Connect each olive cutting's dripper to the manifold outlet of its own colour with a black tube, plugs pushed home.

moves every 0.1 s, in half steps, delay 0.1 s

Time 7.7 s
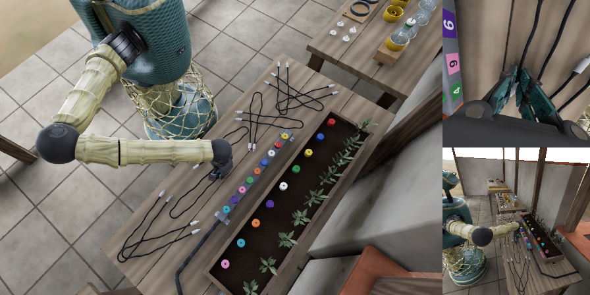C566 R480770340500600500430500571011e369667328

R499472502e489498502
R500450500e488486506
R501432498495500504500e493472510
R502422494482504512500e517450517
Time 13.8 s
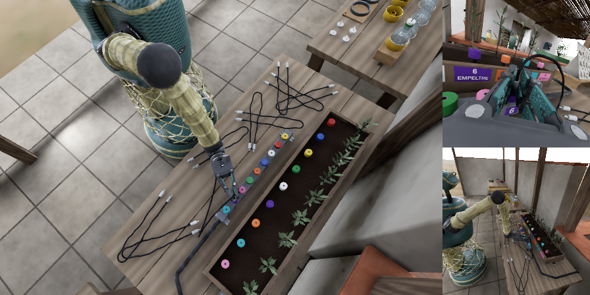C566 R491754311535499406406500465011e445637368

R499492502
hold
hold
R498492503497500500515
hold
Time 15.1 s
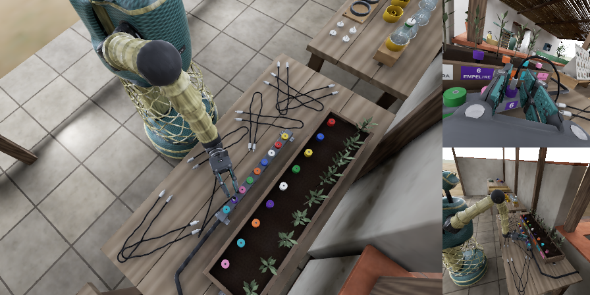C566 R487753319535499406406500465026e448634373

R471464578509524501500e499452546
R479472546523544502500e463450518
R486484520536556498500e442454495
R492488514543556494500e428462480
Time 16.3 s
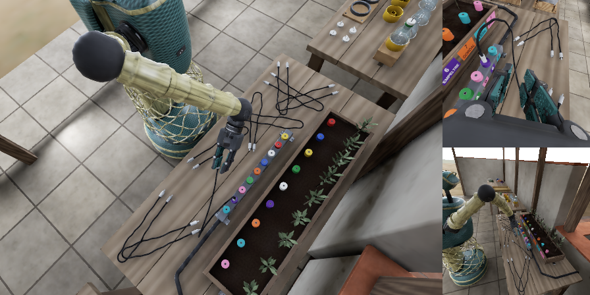C566 R479743338465574443424514564026e407623359

R496490516536558477500e438528456
R495486521538558485500e449534458
R495486521547546487500
R495488521554530480500
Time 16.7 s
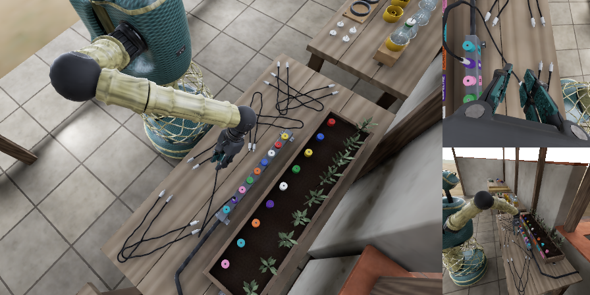C566 R478740342461590481458501591026e394630349

R495488521551506470500
R496490519538478461500e381566449
R497494518522458459500
R498496513509444467500
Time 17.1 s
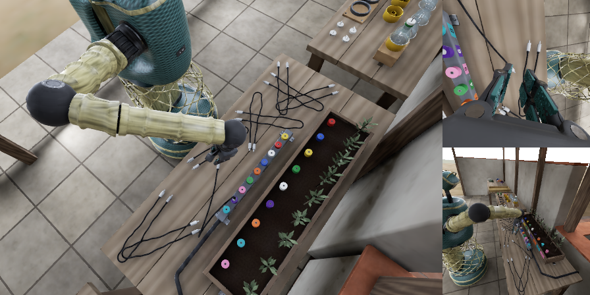C566 R477738346483598511451482586026e372642339

R499496512500436476500
R499498512496432482500e464526489
R497498510492436487500e473522490
R497500508493444490500e480516493
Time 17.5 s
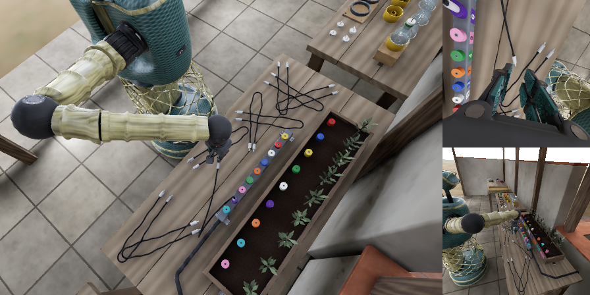C566 R477738349496600505415493553026e363648337

R498500506495456494500e486512495
R500500507495466497500
R500498503497476498500
R500498503498486499500
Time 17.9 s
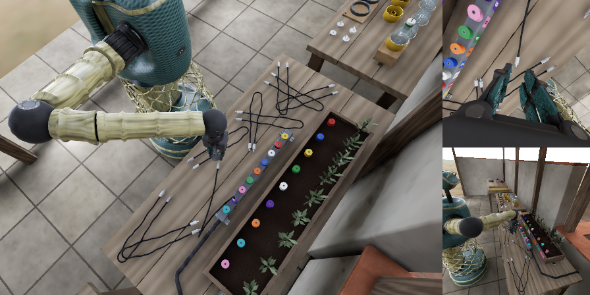C566 R476738350499600500403499524026e361649336

R499498502498492499500
hold
hold
hold
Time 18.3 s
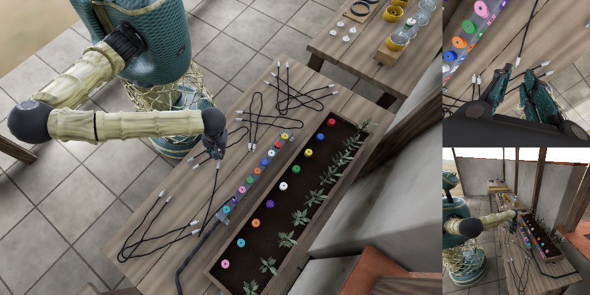C566 R476738350500600499402500519026e361650336

R500502500503498502500
R500506497507494505500
R499512494511492508500
R500520490517490510500
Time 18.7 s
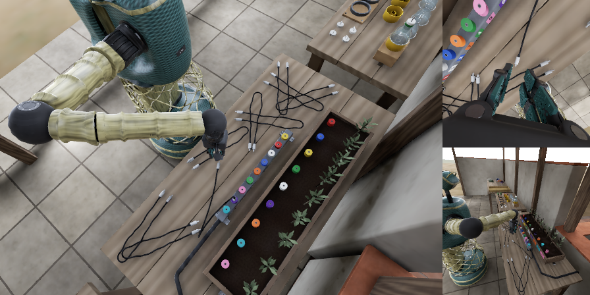C566 R476739350498600503401497516026e362651335

R498542482517496504500
R496564475510504497500e494544481
R495568477495508494500e490534486
R497560483481510492500
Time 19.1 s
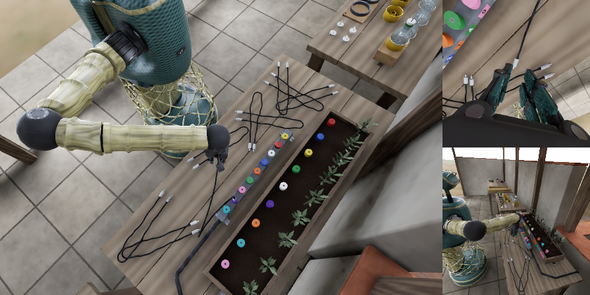C566 R475749345496599512401494514026e363658332

R501548496480508493500
R500536500486504495500
R500526497
R500516497497500500500
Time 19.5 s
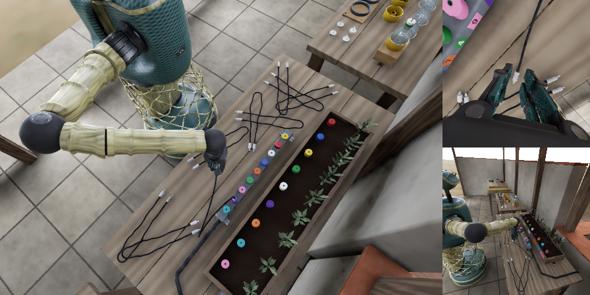C566 R475759343500600500402500519026e364658332

R502508501
hold
hold
hold
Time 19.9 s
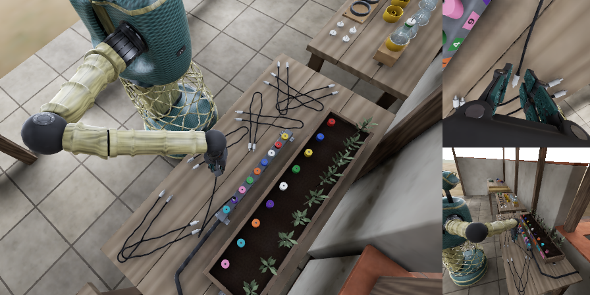C566 R475761343500600500402500519026e365658332

R497504500500500500493
R496510502
R496518502
R496524502
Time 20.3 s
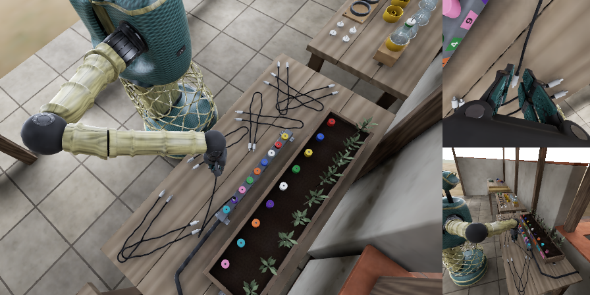C566 R475762343500600500402500519019e365659332

R497526500498502499500e500516493
R499524502e500516493
R499520502501500498500e502508497
R500514503e506504499
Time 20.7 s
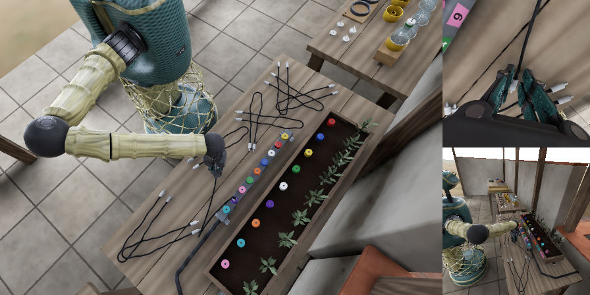C566 R474768343500600499402501520019e365661330

R502508501e501504498
hold
hold
hold
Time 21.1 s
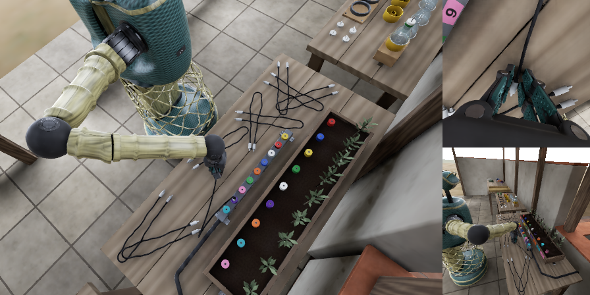C566 R474770343501600500402501520019e366662330

R500498503500500500481
hold
R500500500
R500500500
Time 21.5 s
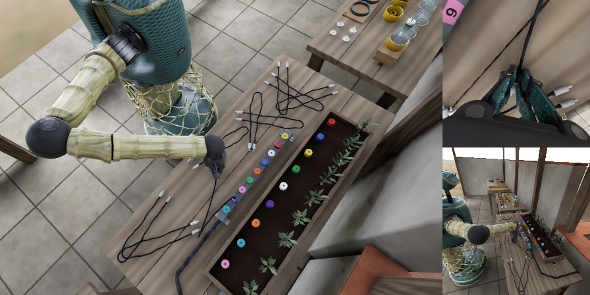C566 R474770343501600500402501520012e366662330

hold
hold
R500488500
R502472501
R506450502499500502500
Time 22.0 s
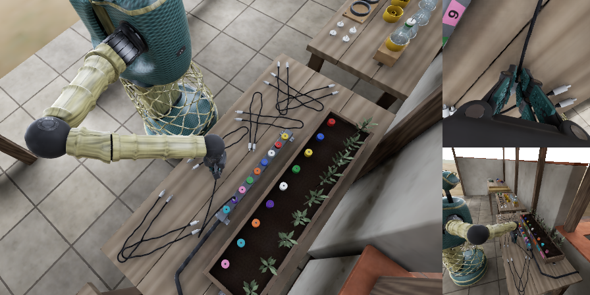C566 R474767343501600500402501520012e365661331

R510430503496502502500e496472512
R520416502484510506500e524448522
R528414498470516511500e556420535
R534426497457516511500e579406544
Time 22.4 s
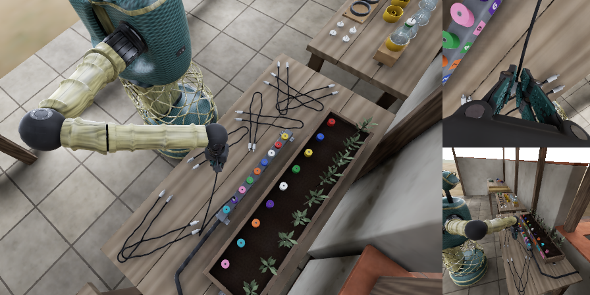C566 R478750343497599489403500526012e369649335

R532444496450514511500e587410550
R529456494447512506500e591418555
R529464494446508503500e591428558
R532466493444502502500e591436558
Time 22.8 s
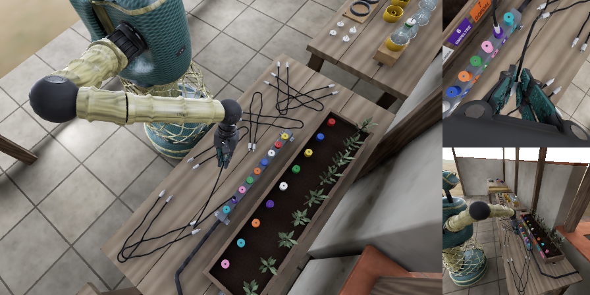C566 R485740342489588454406506534012e388632347

R530468492446500500500
R531470491447496499500
R533472489445490498500e585464556
R534474487446484496500
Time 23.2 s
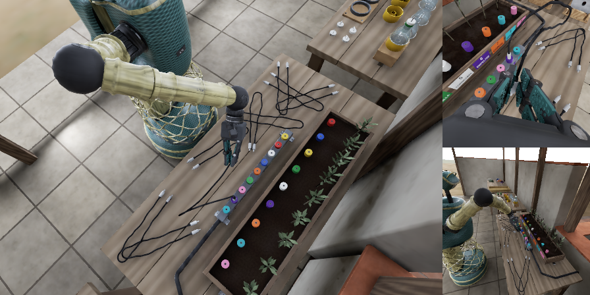C566 R491733339492563422405519526012e406622359

R535476486448480497500
R536478484452476498500
R539480484456472500500e559496535
R540482479458468504500e552502527
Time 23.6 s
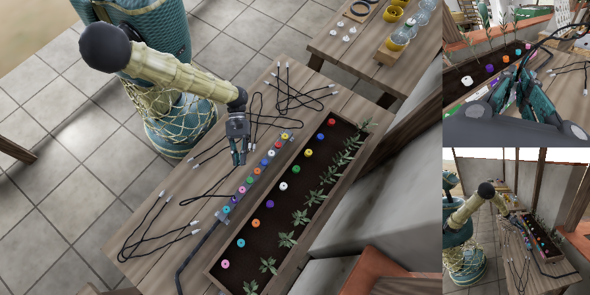C566 R499728336508531405403526501012e420618369

R540484475458464507500e546502525
R544488470462462512500e540502524
R547492462467462518500e533504519
R552502444472468522500e532510511
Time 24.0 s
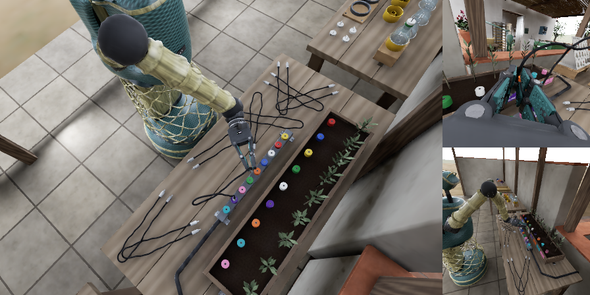C566 R509725329532506405406514469012e429619374

R557510430478474521500e533520499
R554522425488484513500e528532485
R544528425e522538476
R531528436e516538474
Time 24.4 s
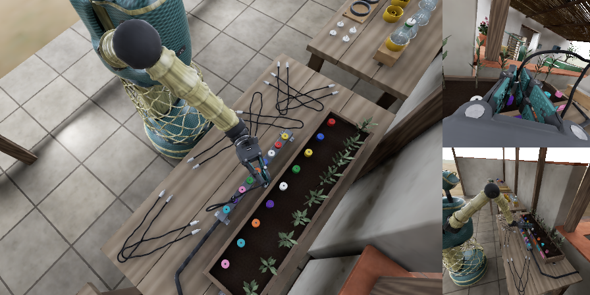C566 R520729313543500410410501457012e436625372

R522524452500500503500e514532478
R512518469
R508514481
R505506489
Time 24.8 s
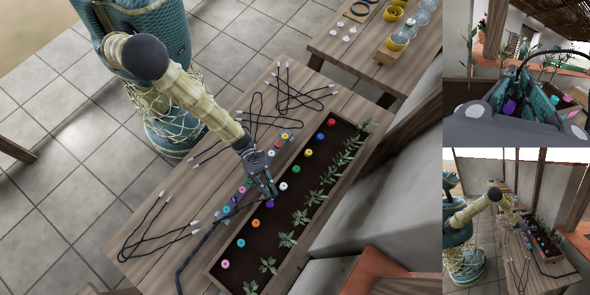C566 R524733306543500410410500457012e438630368

R503504495
hold
R500500500
hold
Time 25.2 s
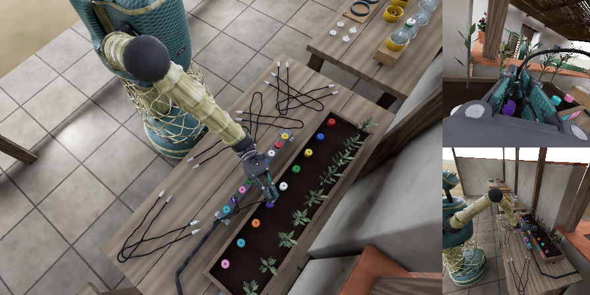C566 R524734305543501410410500457012e438631368

hold
hold
hold
hold
R498504499
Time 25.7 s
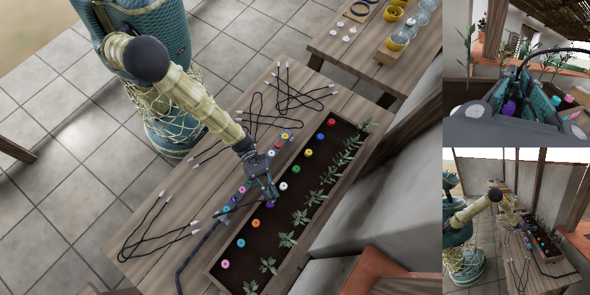C566 R524734305543501410410500457012e438631368

R497510498
R497516498
R497520498
R497520500
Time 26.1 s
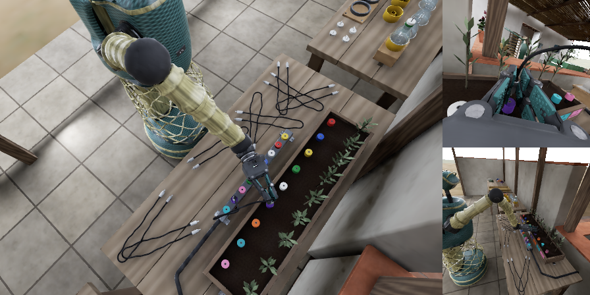C566 R524737304543501410410500457012e440633367

R497518500
R500514500e503514490
R500512500e501512491
R500514500
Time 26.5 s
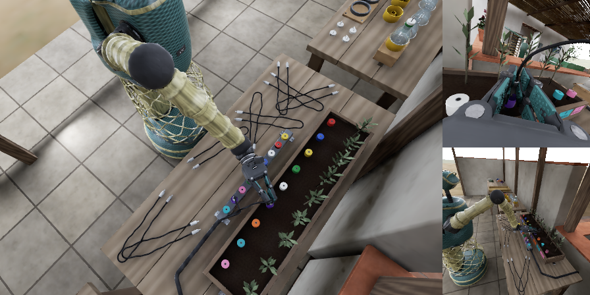C566 R523740304543500410410500457012e441635366

R501518498502500501500
R501520498
R502520497
hold
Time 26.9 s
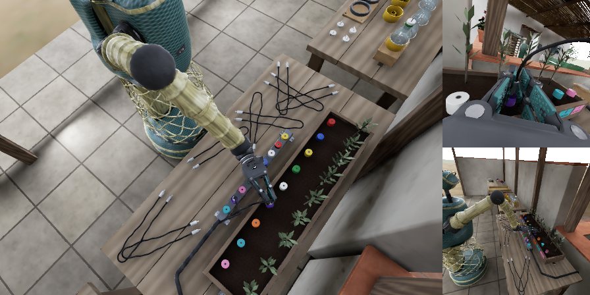C566 R523741304543499409409500457012e442636366

hold
R502528497508500503500
R501540498511500505500
R500546497511498505500
R501548496513498507500
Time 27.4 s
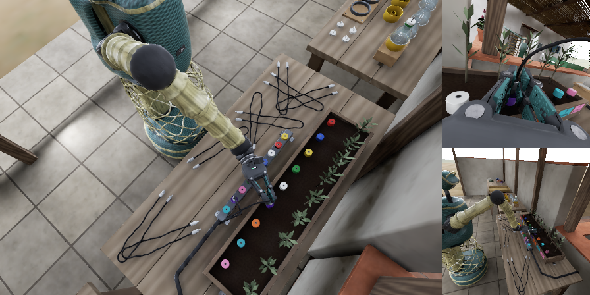C566 R523741304542500409409500458012e442637365

hold
hold
R500524500507500505500
R500514500503500502500e495502497
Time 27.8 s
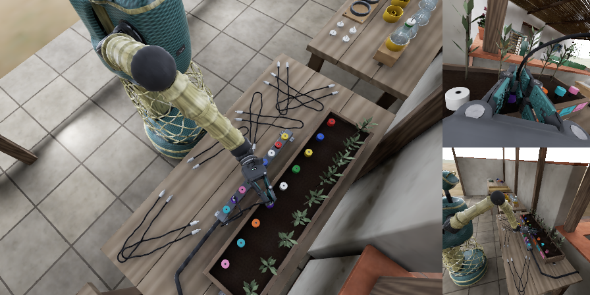C566 R523743304543502410410500457012e442637365

R499504502500500500500
R499494502498500499500
hold
R500492503
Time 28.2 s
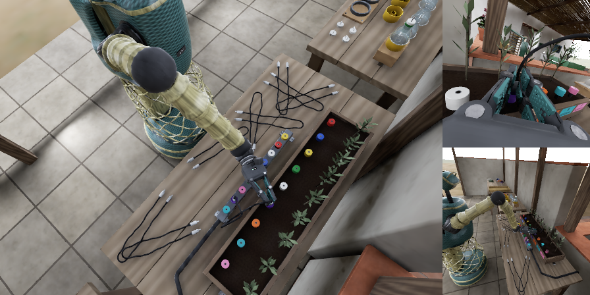C566 R523743304543501410410500457011e442637365

hold
hold
hold
R499492502498500499514
hold
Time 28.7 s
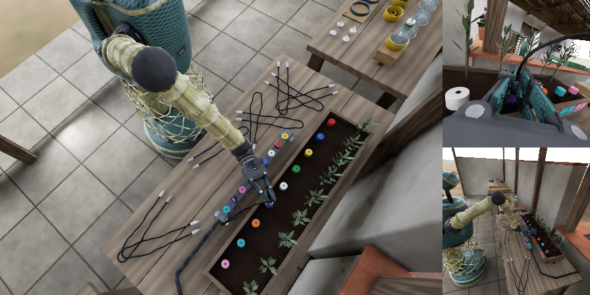C566 R523743304543501410410500457011e442637365

R498492503
hold
hold
R497502508
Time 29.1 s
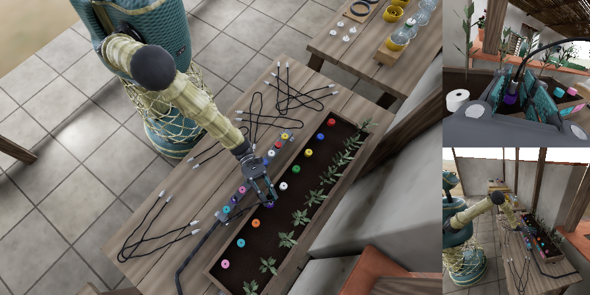C566 R523742305543500410410501457026e441636366

R492500519
R484498536
R476498554e496486509
R462494581e495478514
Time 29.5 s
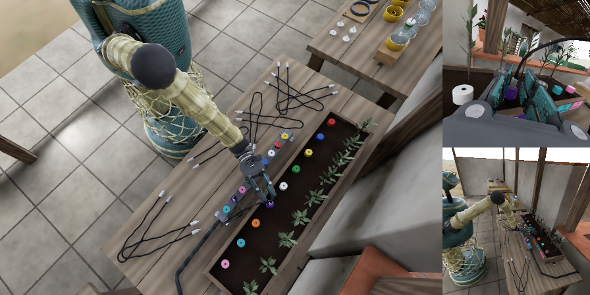C566 R521742310543500410410500457026e441634367

R448490600500502500500e495470521
R441486603506510502500e490464525
R440486590518522503500e478462521
R449490564535538503500e461464506
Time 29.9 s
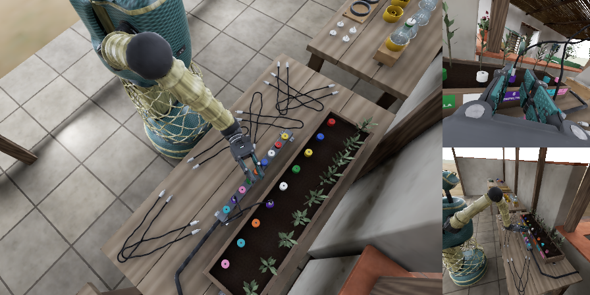C566 R509740331538504408408501462026e438627372

R459496540548552502500e447472489
R467498526556556498500e437484472
R471502523559554493500e430496460
R473500520560552489500e427506450
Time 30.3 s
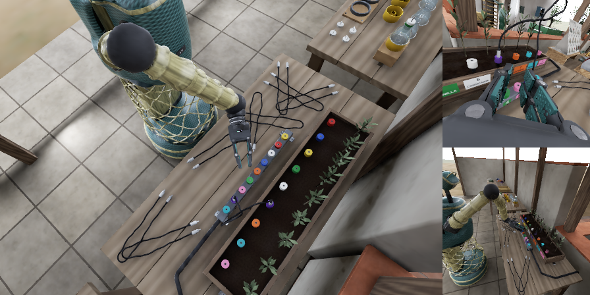C566 R500739339505538408400509499026e426623367

R473502517559554483500e425518444
R474502516552556476500e426526442
R475504514545560471500e431530445
R476502513539562469500e436530452
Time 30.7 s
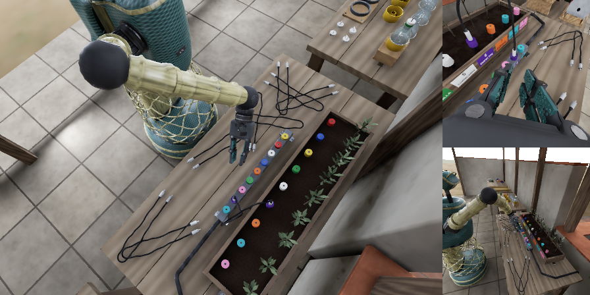C566 R494739344481572433411515542026e410627356

R476502513532566466500e440528460
R477502511525570469500e447524467
R479502509520572472500e453520473
R481502509514574473500e456516479
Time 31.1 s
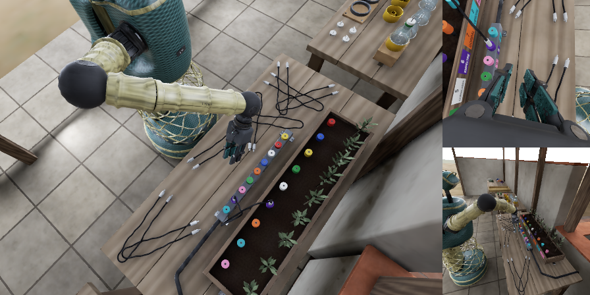C566 R489740346475589463447519583026e398632348

R479504509512576477500e457514481
R477502508510576480500e459510485
R478502506507576483500e459508488
R478502506506576485500e458506490
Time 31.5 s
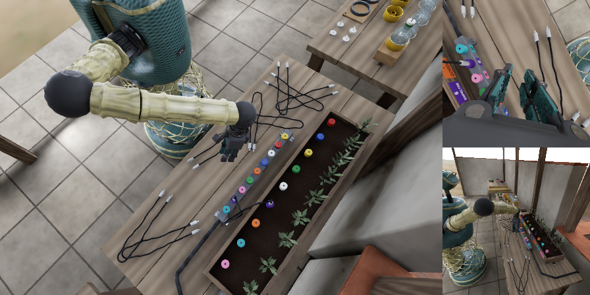C566 R485740348476596485503516599026e389634345

R477504508503578485500e456504493
R477504508502578487500e454500496
R478504506502578487500e452498498
R477506505502576487500e450496501
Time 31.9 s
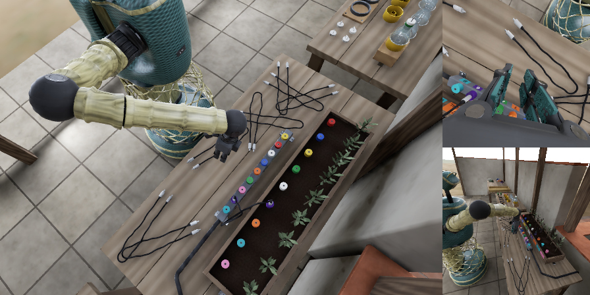C566 R480741349482598500559510580026e379635344

R477506505501576488500e449494503
R474506506500578490500e451490507
R474508506500578490500e452484512
R472508505499578492500e458480517
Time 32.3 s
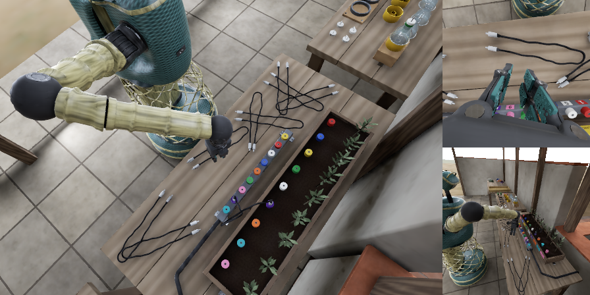C566 R474743350494600508594503533026e369632346

R469510502496578495500e466474523
R464514502496578499500e477466528
R460518504496578502500e490458535
R456524503495578504500e504452540
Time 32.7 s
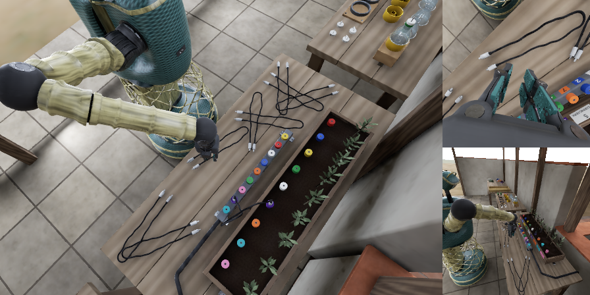C566 R467746351501600507597500475026e363625352

R454528502494576505500e514452542
R460534501494568505500e525458537
R466538500495556504500e531466529
R476538500496540502500e533478519
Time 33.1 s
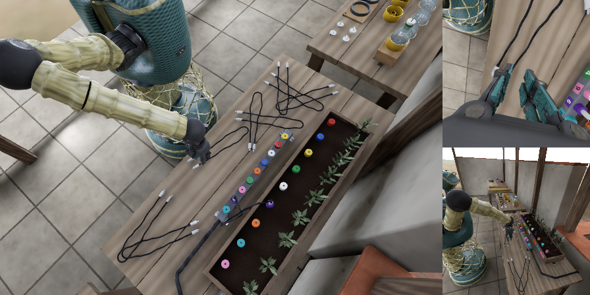C566 R458753351501600502570501429026e368616359

R484536498497526500500e533490509
R492528501499514502500e525498503
R496518502
R499508502500502500500
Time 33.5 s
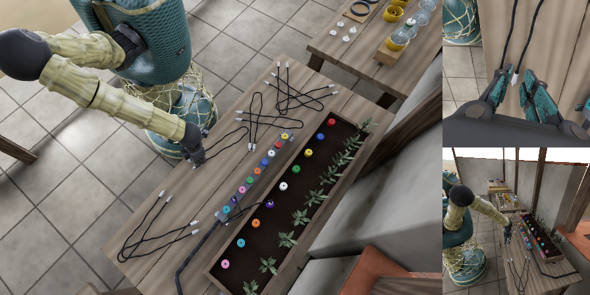C566 R455760351500600500557500418026e373615360

hold
hold
R503506500
R503512500
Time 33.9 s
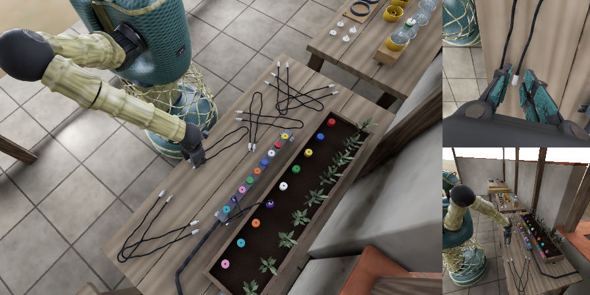C566 R455761351500600501556500417026e374615360

R503520500
R501526498499500502500
R501530498e525510489
R502530501
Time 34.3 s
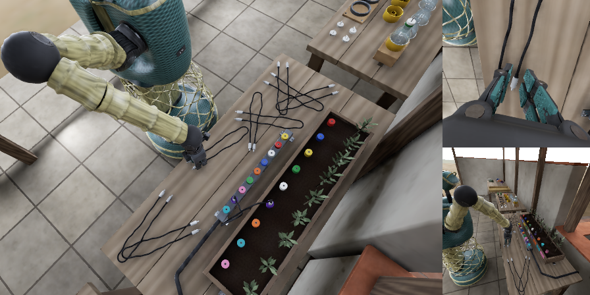C566 R455766350500600500556500417026e379617359

R499524502
R499516502
hold
R500504500
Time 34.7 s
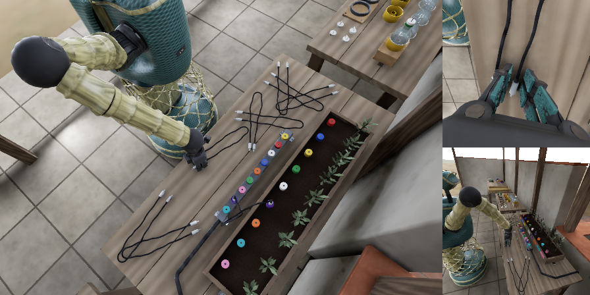C566 R455770350500600500556500417026e382618358

hold
hold
R500504500500500500490
R500504500500500500490
R500504500500500500490
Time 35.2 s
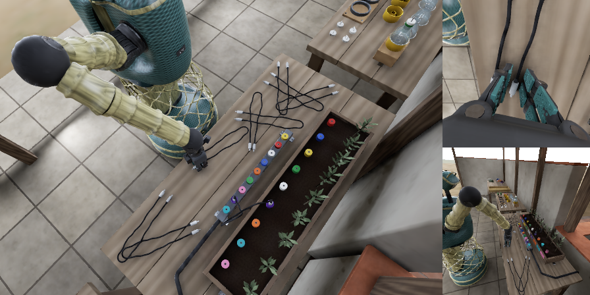C566 R455770350500600500556500417018e382618358

R500502500500500500485
hold
hold
hold
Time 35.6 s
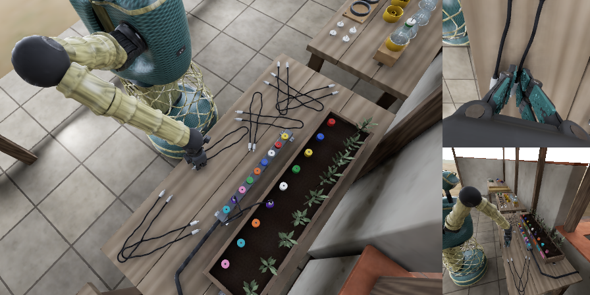C566 R455770350500600500556500417011e382618358

hold
R501490498
R501474498500498500500
R501450496500496500500e457492506
R504432491502490501500e442492505
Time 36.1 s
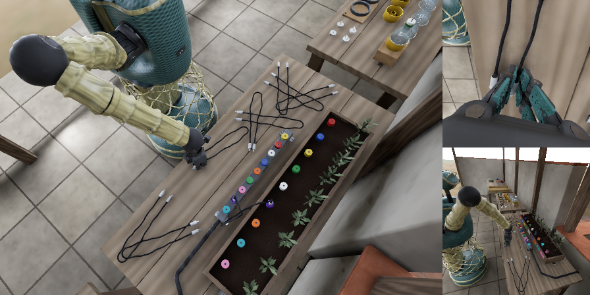C566 R455767350500600500557500418011e377616359

R506432482500468503500e439506496
R506444477499444504500e443522484
R506458475501430506500e453532476
R506468477503426507500e464534472
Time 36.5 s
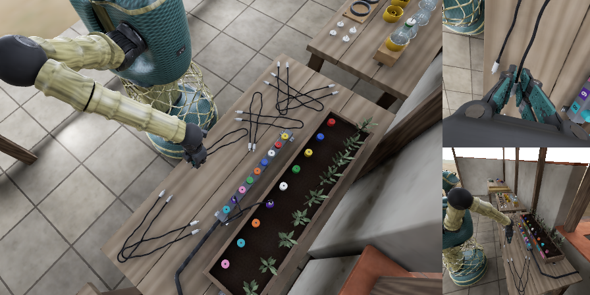C566 R456753346498600500579501438011e364620356

R508474479505428506500e473540469
R508476479510430507500e477544466
R507476476521434505500e476558458
R508476471533440502500e479570450
